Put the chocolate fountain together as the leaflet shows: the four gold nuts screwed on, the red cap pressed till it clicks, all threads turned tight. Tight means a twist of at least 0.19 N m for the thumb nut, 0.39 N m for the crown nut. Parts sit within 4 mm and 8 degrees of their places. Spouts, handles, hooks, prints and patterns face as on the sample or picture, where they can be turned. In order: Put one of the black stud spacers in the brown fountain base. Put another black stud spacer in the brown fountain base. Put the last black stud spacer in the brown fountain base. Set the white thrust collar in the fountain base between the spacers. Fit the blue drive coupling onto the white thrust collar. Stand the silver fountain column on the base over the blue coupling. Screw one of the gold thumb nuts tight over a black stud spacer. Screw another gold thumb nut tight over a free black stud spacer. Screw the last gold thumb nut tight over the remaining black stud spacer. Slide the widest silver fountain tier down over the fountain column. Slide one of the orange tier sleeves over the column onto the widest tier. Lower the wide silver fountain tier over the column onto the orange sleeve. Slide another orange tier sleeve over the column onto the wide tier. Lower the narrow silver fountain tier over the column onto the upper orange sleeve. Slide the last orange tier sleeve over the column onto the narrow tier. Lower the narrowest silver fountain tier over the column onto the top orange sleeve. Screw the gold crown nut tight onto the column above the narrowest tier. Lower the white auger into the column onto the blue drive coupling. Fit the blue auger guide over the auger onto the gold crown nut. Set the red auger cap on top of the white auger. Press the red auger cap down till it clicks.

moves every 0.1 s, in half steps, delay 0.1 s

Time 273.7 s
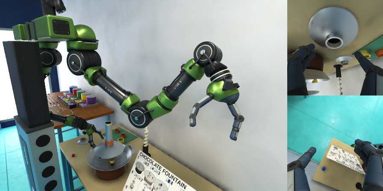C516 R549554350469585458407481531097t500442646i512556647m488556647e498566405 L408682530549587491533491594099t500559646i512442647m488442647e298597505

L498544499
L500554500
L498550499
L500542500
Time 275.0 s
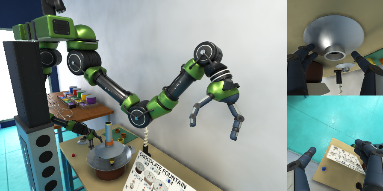C516 R550554351469585458407481531097t500442646i512556647m488556647e498566405 L408693530549587491533491594081t500546646i512442647m488451647e303600506

Lt500484500m500515499
Lt500483499m500515499
Lt500484499m500513499
Lt500483497m500513498
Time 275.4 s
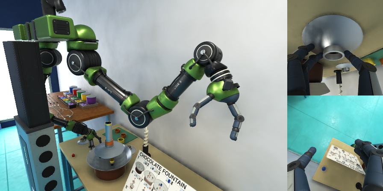C516 R550554351469585458407481531097t500442646i512556647m488556647e498566405 L408693530549587491533491594060t500530647i512442647m488464647e303600506

Lt500482496m500515498
Lt500482495
Lm500517497
Lm500518497
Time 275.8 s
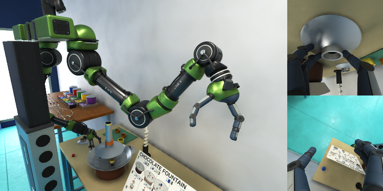C516 R550554350469585458407481531097t500442646i512556647m488556647e498566405 L408693529549587491533491594058t500526647i512440646m488461648e303600506

Lt500485496m500519497
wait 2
L497490501
L497482501
L500472500501500498500
L500470500
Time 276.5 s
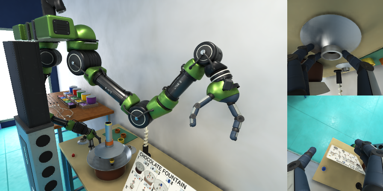C516 R550554351469585458407481531097t500442646i512556647m488556647e498566405 L408692530549587491533491594056t500524647i512441647m488460648e303600506

L498476499
hold
L497492501
hold
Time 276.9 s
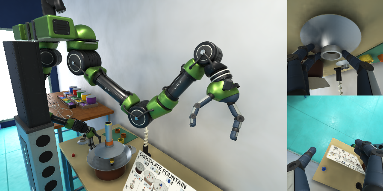C516 R550554351469585458407481531097t500442646i512556647m488556647e498566405 L408688529549587491533491594056t500524647i512441647m488460648e301599505

hold
hold
L497482501502500501500
L499460504506498502500
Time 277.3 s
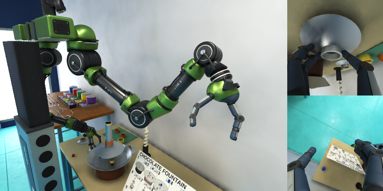C516 R550554351469585458407481531097t500442646i512556647m488556647e498566405 L408688530549587491533491594056t500524647i512441647m488460648e301599505

L499426508512498502500
L503394514518496502500
L512366513521494501500
L524348509518492498500
